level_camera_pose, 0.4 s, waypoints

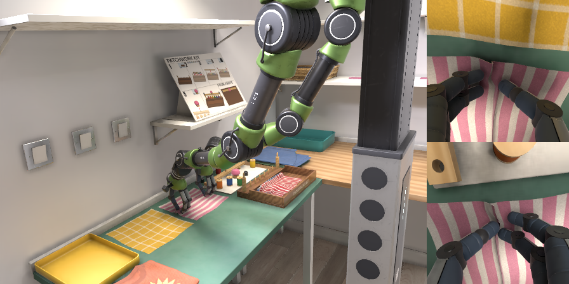R -77 653 1447, 0 100 0, 80 0 -60, 3, tips 0 -7 145, 12 21 147, -12 7 147. L -184 654 1308, 0 100 -1, -80 1 60, 18, tips 0 10 145, 12 -26 147, -12 -25 147. Base. Camera 670, -2 28 96, 100 6 0
R481663612500600500580500440003t500500500i500500500m500500500 L454663577500600499420501560018t500500500i500500500m500500500 B500500500

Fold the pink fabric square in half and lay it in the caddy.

R481664612500600500580500440000t500521488i500482494m500481491 L454664577500600500420500560011t500492500i500501500m500501500
